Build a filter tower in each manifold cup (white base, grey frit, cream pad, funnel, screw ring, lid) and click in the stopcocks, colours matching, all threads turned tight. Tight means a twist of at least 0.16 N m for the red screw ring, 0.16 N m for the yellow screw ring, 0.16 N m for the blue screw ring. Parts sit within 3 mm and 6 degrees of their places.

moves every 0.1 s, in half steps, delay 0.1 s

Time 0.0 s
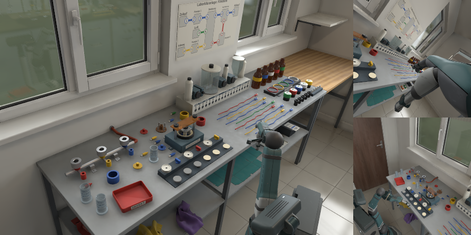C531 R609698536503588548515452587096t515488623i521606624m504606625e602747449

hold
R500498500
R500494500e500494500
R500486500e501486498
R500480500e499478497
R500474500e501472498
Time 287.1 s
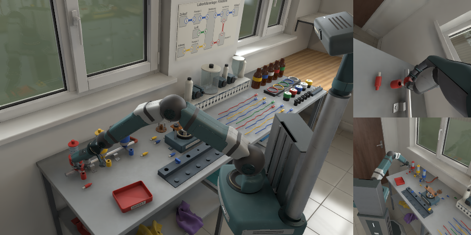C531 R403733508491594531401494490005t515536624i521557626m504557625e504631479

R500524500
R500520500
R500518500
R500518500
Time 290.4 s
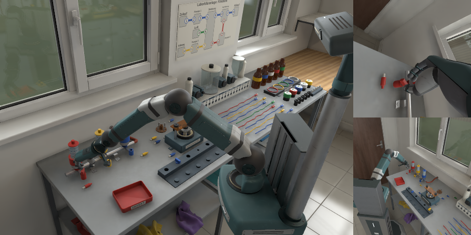C531 R410725502490594531401493488019t515530625i521564625m504564625e509622476

R585484539498512499500
R592486554496518498500
R595486557494520499500
R598484561494524499500
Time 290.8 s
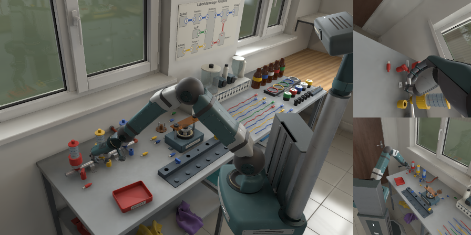C531 R428721510493595530400493498019t515530625i521564625m504564625e518611478

R599486563494526499500
R599484563493526501500
R597486562491528500500
R597484562490530502500
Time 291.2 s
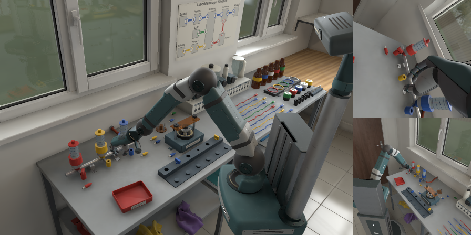C531 R448718522497596526402492516019t515530625i521564625m504564625e529603481

R598484565490532502500
R600484566490534502500
R600486564490536502500
R599486563489536504500
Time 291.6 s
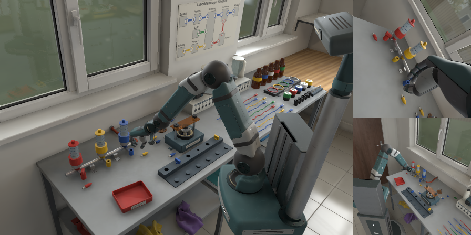C531 R468715534500598519408492540019t515530625i521564625m504564625e540597484

R597486562489536504500
R595486562489538504500
R595486562491538505500
R593486561491538505500
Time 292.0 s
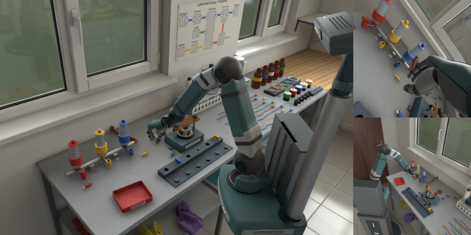C531 R487712545500599511423493563019t515530625i521564625m504564625e550593485

R594486559491536505500
R594486559491536505500
R594486559493538506500
R594488559493538506500
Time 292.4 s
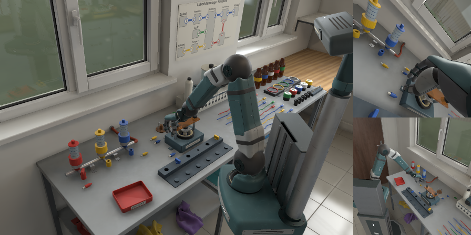C531 R506709556498600505442495581019t515530625i521564625m504564625e558591485

R594494559495538506500
R598502561495538506500
R599514561495538506500
R599524561495536506500
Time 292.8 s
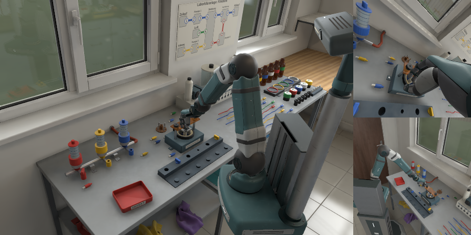C531 R524709568494600501466497594019t515530625i521564625m504564625e563591488

R600532560496534505500
R600540560497534505500
R598542559497532505500
R599544557498530504500
